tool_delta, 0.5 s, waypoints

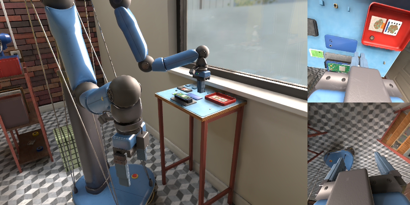R -77 384 452, 0 100 0, -38 0 -93, 94. L 254 432 1155, 0 100 0, 53 0 -85, 7. Base. Camera 495, -2 39 92, 100 6 0

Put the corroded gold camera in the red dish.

R500500500 L556562521499501500497 B500500500
